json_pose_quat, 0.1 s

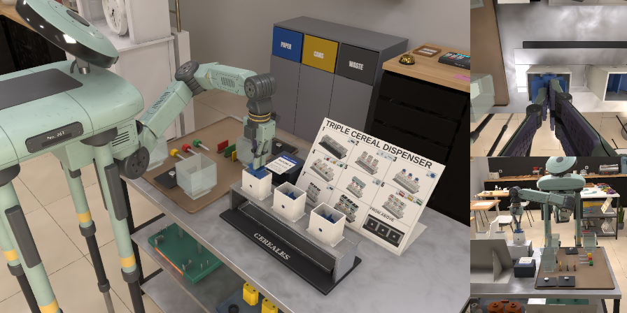R 505 -303 231, 0 0 -100, -4 -100 0, 2. Base. Camera -250 -961 892, 59 59 -54, 71 -71 0
{"arm": {"position": [0.505, -0.303, 0.231], "rotation": [0.001, 1.000, -0.018, 0.002], "gripper": 0.002}, "base": [0.000, 0.000, 0.000]}

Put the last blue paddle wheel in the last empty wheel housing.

{"arm": {"position": [0.505, -0.303, 0.223], "gripper": 0.000}}
